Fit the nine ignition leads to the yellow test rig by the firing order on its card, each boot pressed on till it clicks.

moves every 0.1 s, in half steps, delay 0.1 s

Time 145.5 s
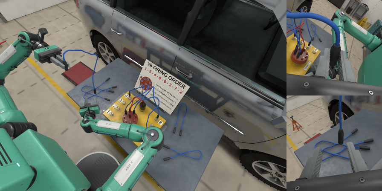C559 R421697363477531592597500525045e522660289 L411623367582527450460466415015e292655365

hold
hold
hold
hold
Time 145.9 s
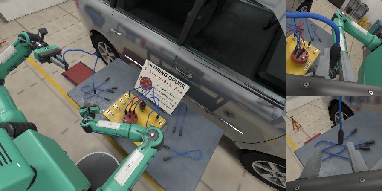C559 R421697363477531592597500525045e522660289 L411623367582527450460466415015e292655365

hold
hold
hold
hold
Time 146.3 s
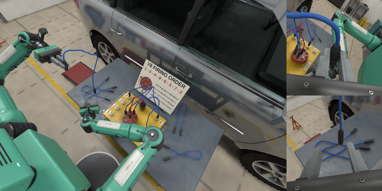C559 R421697363477531592597500525045e522660289 L411623367582527450460466415015e292655365

hold
hold
hold
hold
